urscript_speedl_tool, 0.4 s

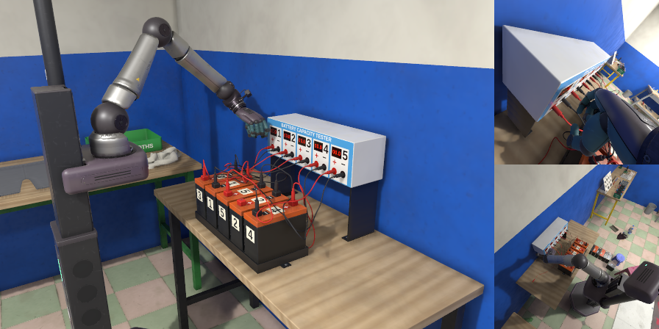R 38 408 1542, 17 99 0, 75 -13 -64, 11, tips 17 28 107, 18 65 108, 6 44 74, -10 40 66, -21 39 59. Base. Camera 1502, -1 32 95, 100 2 0

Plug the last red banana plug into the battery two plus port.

speedl(in_tool([0.100, -0.183, 0.076, 0.20, 0.08, -0.87]), a=5)
rq_move(226)
set_thumb([0.000, 0.000, 0.000])
set_index([0.000, 0.000, 0.000])
set_middle([0.000, 0.000, 0.000])
set_ring([0.000, 0.000, 0.000])
set_little([0.000, 0.000, 0.000])
set_base([0.000, 0.000, 0.000])
